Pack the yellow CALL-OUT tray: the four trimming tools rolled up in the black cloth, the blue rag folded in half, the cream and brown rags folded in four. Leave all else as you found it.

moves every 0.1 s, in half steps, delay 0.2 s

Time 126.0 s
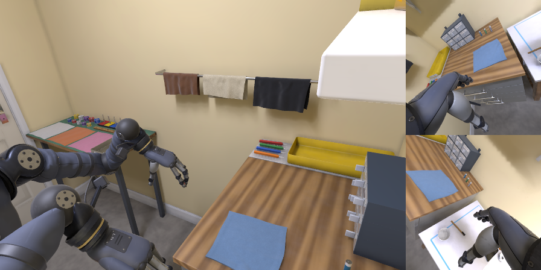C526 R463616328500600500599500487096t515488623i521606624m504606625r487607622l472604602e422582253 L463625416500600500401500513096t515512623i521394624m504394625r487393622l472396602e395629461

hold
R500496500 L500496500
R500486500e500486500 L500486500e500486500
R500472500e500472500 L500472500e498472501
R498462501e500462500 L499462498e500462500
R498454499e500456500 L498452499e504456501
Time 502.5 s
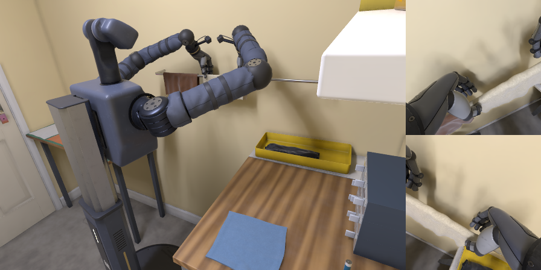C526 R545569541490599506550500586032t515524624i521570625m504570625r487571622l473573609e542545440 L504569568510599494449500414031t515477624i521431625m504430625r487430622l472428609e413546575

R498508501 L500508500
R498508501 L501508502t500498500
R500508500 L501506502
L501504502t500499500
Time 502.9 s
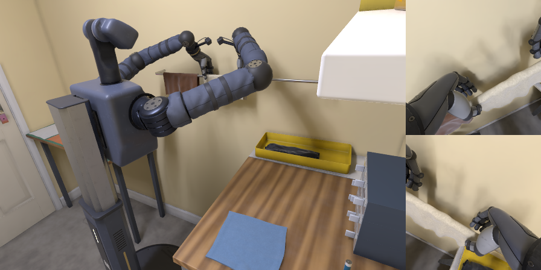C526 R545571541490599506550500586032t515524624i521570625m504570625r487571622l473573609e542546440 L504571568510599494450500414031t515476625i521431625m504430625r487430622l472428609e413547576

hold
hold
hold
hold
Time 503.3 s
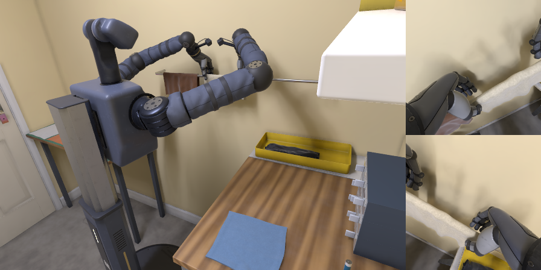C526 R545572541490599506550500586032t515524624i521570625m504570625r487571622l473573609e542547440 L504572568510599494449500414031t515476625i521431625m504430625r487430622l472428609e413547576

Lt500499499
R498500499 L499498498
hold
R499500498
hold
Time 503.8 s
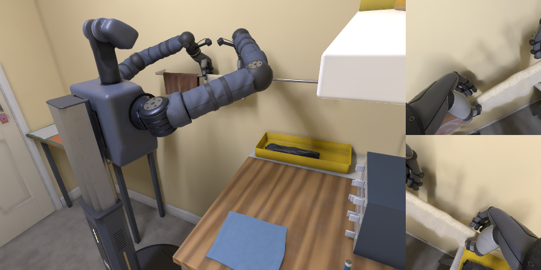C526 R545572541490599506550500586032t515524624i521570625m504570625r487571622l473573609e542547440 L504572568510599494450500414031t515476624i521431625m504430625r487430622l472428609e413547576

Lt500499500
hold
Rt500501500i500499500r500497500l500497500 Lr500505500l500505500
Rt501506499i500496499m500499500 L498498499t501495499i500503499m500502499r500506500l500506500
Rt500504500i500495500m500495500r500495500l500496500 L497498497t500496500i500504500m500505500r500504500l501504500
Rr500497500l500497500 L497500495
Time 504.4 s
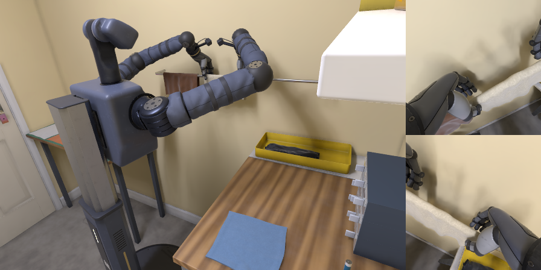C526 R545572541490599506550500586032t515524624i521570625m504570625r487571622l473572609e542547439 L504572568510599494450500414030t515476624i521431625m504430625r487431622l472429609e413547576

Rt500502500i500499500m500499500r500496500l500496500 L497500495t500497501i500503501m500504501r500502500l500502500
Rt500500501i500498500m500498500l500498500 L497500497t500497500i500503500m500503500
Rt500503500i500495500m500495500r500496500l500496500 L497500497t500496500i500505500m500504500r500503500l500503500
Rt500504500m500495500 L497500497t500498500i500502500m500501500r500506500l500506500
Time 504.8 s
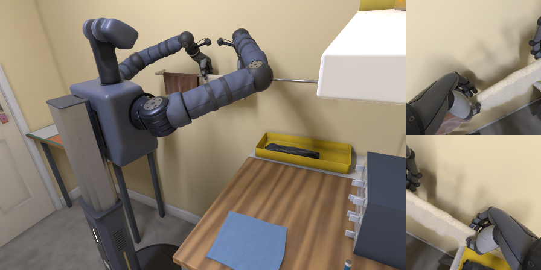C526 R545572541490599506550500586023t515528624i521565625m504566625r487566622l473568609e542547439 L503572567510599494449500414022t515472624i521435625m504435626r487435622l473433609e413547576

Rt500505500i500495500m500495500r500494500l500495500 L497500497t500494499i500503499m500502499r500506500l500506500
Rt500504500i500495500m500495500r500495500l500495500 L499500496t500496500i500505500m500506500r500505500l500505500
Rt500504500i500495500m500495500r500494500l500495500 Lt500496500m500505500r500505500l500505500
Rt500505500i500494500m500495500r500494500l500495500 Lt500497500i500504500m500505500r500506500l500505500
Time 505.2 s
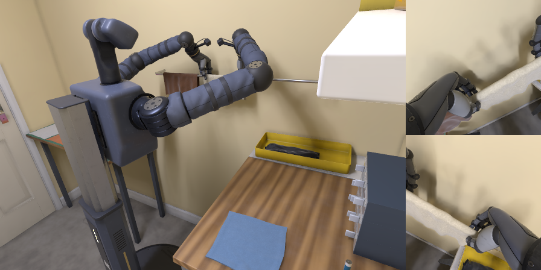C526 R545572541490599506550500586014t515532624i521560625m504561625r487561622l473563609e542547439 L503572566510599494450500414015t515468624i521439625m504438625r487441622l472439609e413547576

R500498500t500505500i500494500m500495500r500494500l500495500 L499498498t500495500i500506500m500506500r500501500l501500500
R500494500t500507499i500493499m500495500r500494499l500495500 L498494499t500494500i500506500
R499492498t500503499i500491498m500494500r500499499l500501500 L497492497t500498499i500507499m500506499
R497490497i500493498m500493499l501501500 L497492497t500498499i500504499m500508499
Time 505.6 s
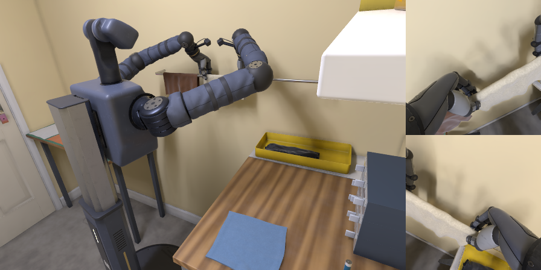C526 R545572541490599506550500586008t515533625i521556627m504556626r487554622l472557609e542547439 L503572566510599494449500414009t515467625i521443626m504444626r487445623l472443610e413547576

R497488497i499496499m500492499 L497490497t500493498i499507498m501504498r501502499l500501500
R497486495t500513497i499493498m501497498r501498499l500499500 L497486495t501486497i499509497m501504497r501503499
R497484495t501519495i499490496m501496496 L497484495t502480495i499511496m501505496
R497482495t502524493i499486495m501494495 L497482495t502478493i499513495m500507496l500501500
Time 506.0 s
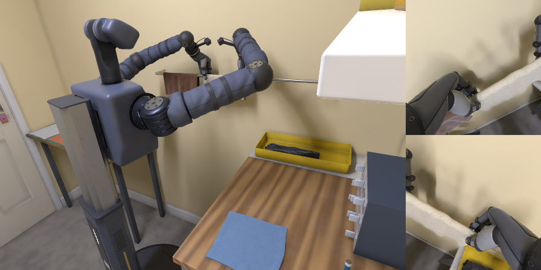C526 R545571541490599505550500586009t515530626i522555627m503552627r487554622l473557610e542546440 L503571566510599494449500414009t515469625i522444627m503447628r487444622l473442609e413547576

R497480495l500499499 L497480495
R497478495 L495480495
R495476495 L495478495l500501500
R495476495 L495478495
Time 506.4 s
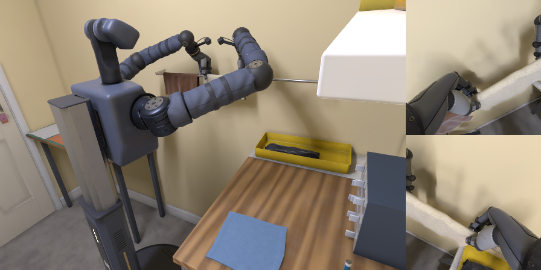C526 R545571541490599505550501586009t515530626i522555627m504554627r488554622l473556609e542546440 L503571566509599494449500414009t514469626i522444627m503445627r488444622l473443609e413546576

R494478493l500501500e496486501
R494484493 L493492496t503476493r500503499l500501500
R497504497t501516495i498491497 L495504497t502488496i499505498
R502510501t502514495 Lt502494498i499504499m501504498
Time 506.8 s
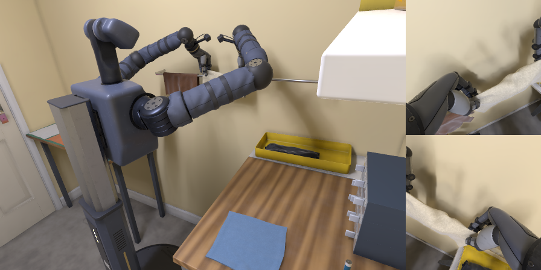C526 R545566541490599507550499586002t515536625i522551626m504554626r488553622l473556609e541544440 L503566566511599495449501414000t514462624i521449625m503446626r488446621l473444609e413545575

R502508499t503514495i498491496l500501500 L501506498
Rt503515495i499491496m501494498
R499504496 L499502496t502493498
R499502498 L499502498
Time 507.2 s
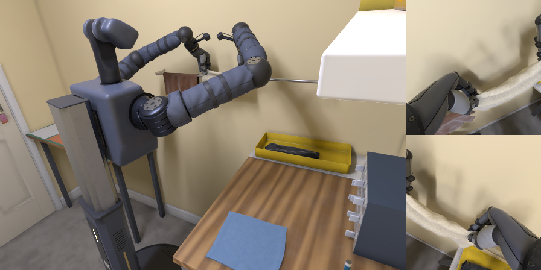C526 R545566541490599506550499586000t513539624i521551626m504552625r488552621l473557609e541544440 L503566566511599495450501414000t514461624i521448626m504448625r488448621l473445609e413544575

Rl500501500 L499500498i500505498e498492499
R499500498m500494497 L498498499t502491498i500506498m500504499
R499498498 L498496499t502490497l500501500
R499496498 Lt502489496i499507497
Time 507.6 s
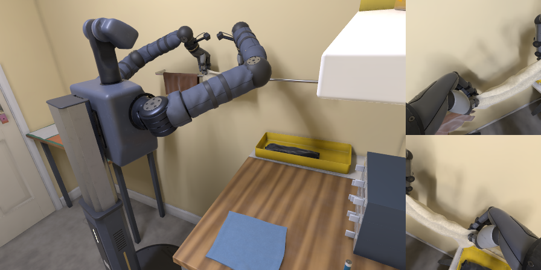C526 R545565541490599506550500586000t514540624i521552626m505552626r488552621l473557609e541544440 L503566566510599495449500414000t514461624i521448626m504448625r488448621l473445609e413544575

Rl500501500 L500498500t502488496i499509497m501505498
R500498500 Lt502487495
Lt502486495r500501500l499501500
Rl499501500 Li498509496
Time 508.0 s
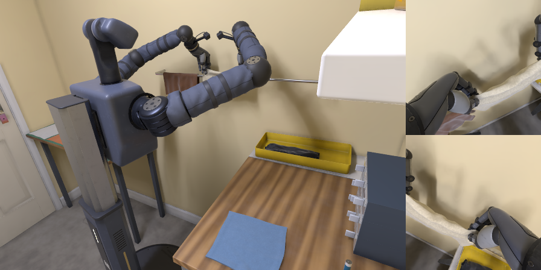C526 R545565541490599506550500586000t513540624i521552626m504552626r488552621l473558609e541543440 L503565566510599494449500414000t515460624i522448626m504449626r488448621l473445609e413543575

hold
Ll500501500
Lm500505498
Ll500501500
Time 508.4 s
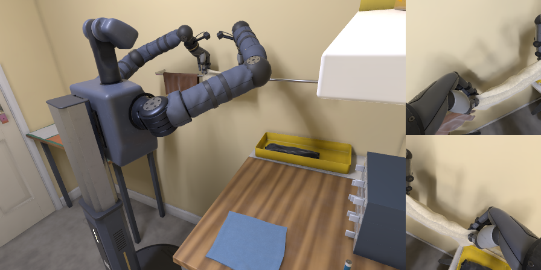C526 R545565541490599506550500586000t513540624i521552626m504552626r488552621l472560609e541543440 L503565566510599494449500414000t514460624i521448626m504449626r488449621l472446609e413543575

hold
Ll500501500
hold
R500494500502500499500t504519492i498487495m500493497r500499499 L500494500t503481492i499513495m501506497r500501499l500502499
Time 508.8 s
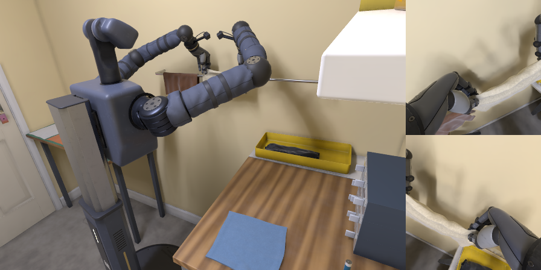C526 R545565541490599506550500586000t513540624i521552626m504552626r488552621l472560609e541543440 L503565566510599494449500414000t514460624i521448626m504449626r488449621l472448609e413543575

R499482498505502497500t505527488i498483493m500491496r500498499 L498480499505498497500t504475489i499516493m501508496r500502499
R497470497509502496500t505527487m501491495 L497470497509498494500t504474488i499517493
R497466495509502496500i499482492 L497466495509500494500t504473487
R499466496509500496500t505528487m501491495 L497466497509500494500
R499466498509500496500 L498466499509498494500i499518492
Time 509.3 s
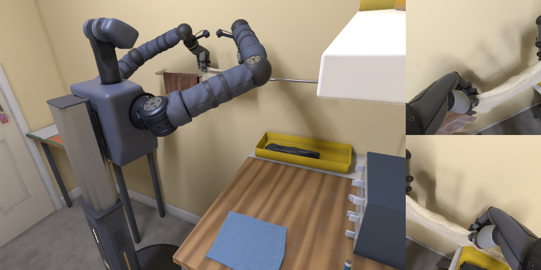C526 R545561541492599510551496586000t513540624i521551626m503551626r488550620l472560609e541543439 L503561566512599498450504413000t515460624i522448626m504449626r488450620l473450609e413541574

R499466498511502495500 L498466499509498494500
R498468499511502495500 L499468496509498494500
R497468497509502496500 L497468497509498494500
R499468496509502496500t506527487e495486489 L497466497509500494500
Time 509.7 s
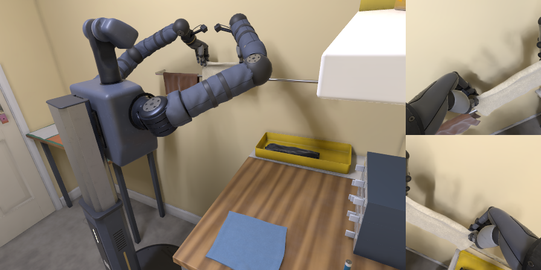C526 R545554540496598517552487585000t513541624i521550626m503551626r488550620l472560609e541541437 L502554566517598504451512413000t514459624i520448626m504449626r488451620l473450608e412538573

R499472496509500496500 L498472499507500496500
R498484499 L498484499505498497500
hold
L501502502500500500500
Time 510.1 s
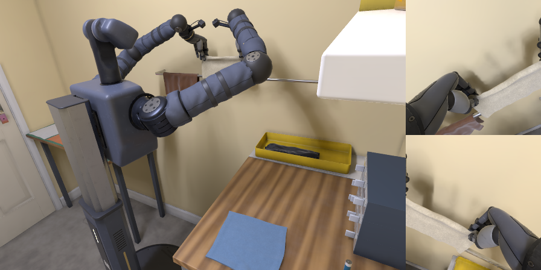C526 R545547540499597524552480583000t513541624i521550626m503551626r488550620l472560609e540539435 L502547565521597510453520414000t513459624i519448626m504449626r488451620l473450608e412535572

L501502502
hold
hold
hold
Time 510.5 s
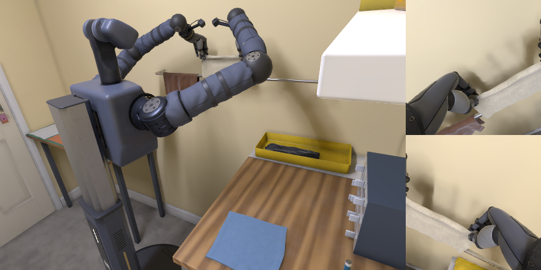C526 R545547540499597525552479583000t513541624i521550626m503551626r488550620l472560609e540539435 L502547565522597512453521414000t513459624i519448626m504449626r488451620l473450608e412535571

hold
hold
hold
hold
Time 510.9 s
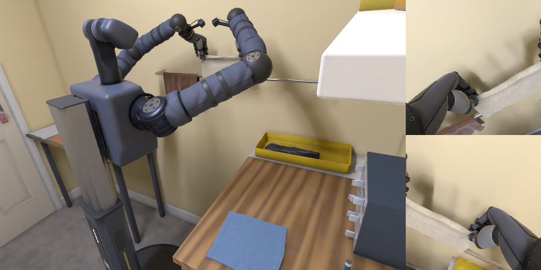C526 R545547540499597525552479583000t513541624i521550626m503551626r488550620l472560609e540539435 L502547565522597512453521414000t513459624i519448626m504449626r488451620l473450608e412535571

hold
R493472489504502499500 L493472489503500497500e496478491
R486450479509502496500 L488450476507498494500
R478464462509500496500 L477464460507498494500
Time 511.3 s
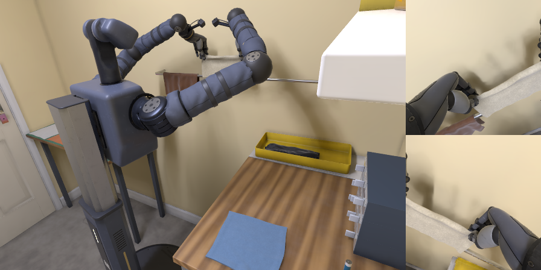C526 R545547540499597525552479583000t513541624i521550626m503551626r488550620l472560609e540539435 L502547565522597512453521414000t513459624i519448626m504449626r488451620l473450608e412535571

R470494450 L470494448505500497500
R469516446502502499500 L469516446e482478494
R470528450502502499500 L471528452502500499500e473466491
R478534462 L476532465e477472492
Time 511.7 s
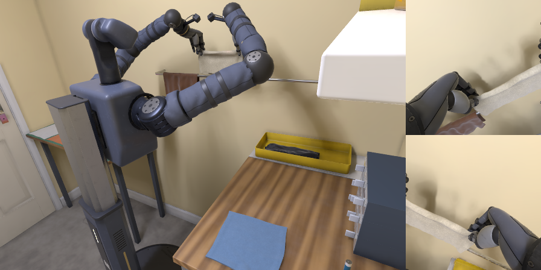C526 R540540533502595530552474582000t513541624i521550626m503551626r488550620l472560609e540538428 L498540557525595516455526415000t513459624i519448626m504449626r488451620l473450608e410530569

R483538475 L483538475e489490499
R489548482 L489548482e498508507
R492558486 L495558487e503518510
R495564487 L495564489500502500500
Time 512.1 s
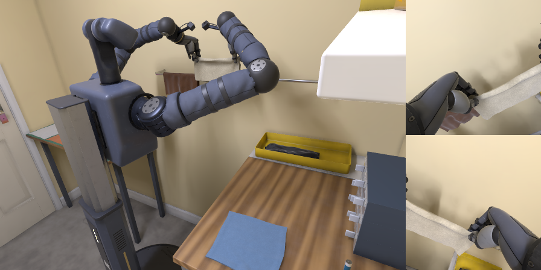C526 R535547524503595531552472581000t513541624i521550626m503551626r488550620l472560609e541542419 L493547549526595517455528415000t513459624i519448626m504449626r488451620l473450608e406525568

R495568489500502500500 L495568489
R493570489 L496570491
R494572491e501524481 L496572493
R497570495e501520481 L497570495
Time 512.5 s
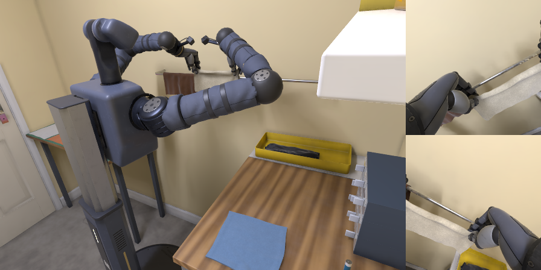C526 R534561521503595531553473580000t513541624i521550626m503551626r488550620l472560609e542549413 L491561546526595517454528416000t513459624i519448626m504449626r488451620l473450608e407530571

R497568495 L497568497498502501500
R498566494 L499566498
R499564496498502501500 L499564498e512526505
R499562498 L499564498
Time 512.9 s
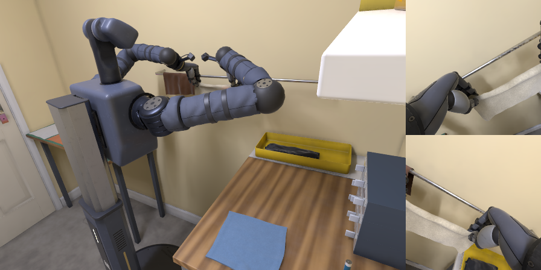C526 R533577520503595531553472580000t513541624i521550626m503551626r488550620l472560609e542554409 L491577545526595516454527416000t513459624i519448626m504449626r488451620l473450608e410536573

R499564498 L499562498
R499564496 L502562499501502502500
R501562496 L502564499
R501562498e501518496 L501564498498500501500e513530503
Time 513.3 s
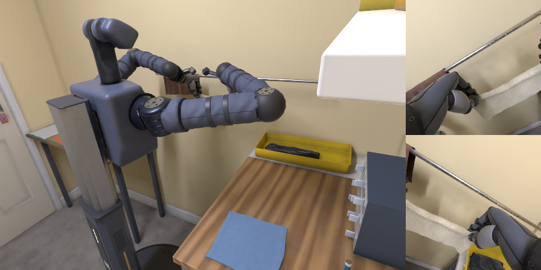C526 R533591519503595530554473580000t513541624i521550626m503551626r488550620l472560609e543560408 L491591545526595516453527416000t513459624i519448626m504449626r488451620l473450608e412543575

R501564498500502500500e502516499 L501562498e511528503
R501564498 L501562498500502500500e513532503
R499564498 L501564498500502500500e513536503
R501564498498500501500 L502564499e511536503
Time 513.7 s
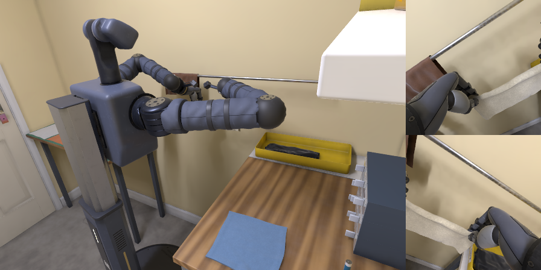C526 R533605518503595530554473580000t513541624i521550626m503551626r488550620l472560609e543564407 L491605544525596515452526416000t513459624i519448626m504449626r488451620l473450608e415550576

R501560498 L502560499e514534498
R502536499 L500536500
R500512500
L498500499
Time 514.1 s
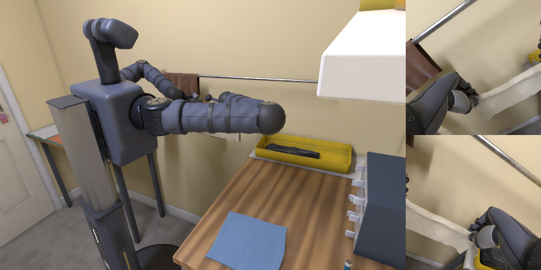C526 R533619518503596529554474580000t513541624i521550626m503551626r488550620l472560609e543569407 L492619544525596515452526416000t513459624i519448626m504449626r488451620l473450608e418558576

R498498499
hold
hold
hold
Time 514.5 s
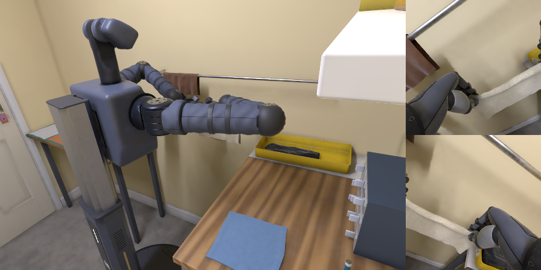C526 R533620518503596529554474580000t513541624i521550626m503551626r488550620l472560609e543570407 L492620544525596515452526416000t513459624i519448626m504449626r488451620l473450608e419559576

R502498499 L500498500
hold
hold
hold
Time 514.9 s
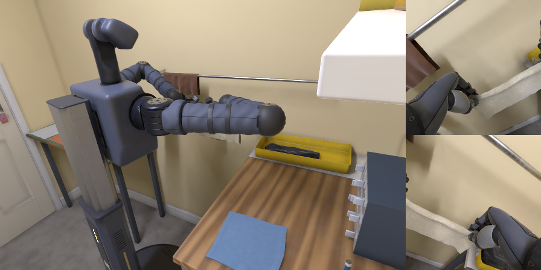C526 R534620518503596529554474580000t513541624i521550626m503551626r488550620l472560609e543570407 L492620544525596515452526416000t513459624i519448626m504449626r488451620l473450608e419559576

hold
hold
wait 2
L500500500e494530508
Le487572514
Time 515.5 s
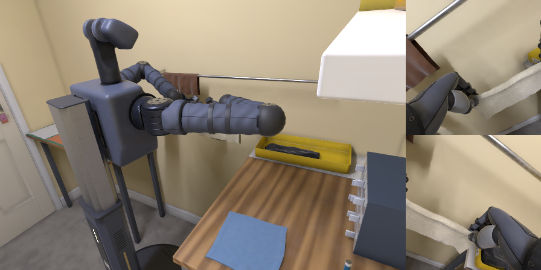C526 R534620518503596529554474580000t513541624i521550626m503551626r488550620l472560609e543570407 L492620544525596515452526416000t513459624i519448626m504449626r488451620l473450608e419559576

Re500506500 Le484592510
Le485592506
Le487594497
Le487596491
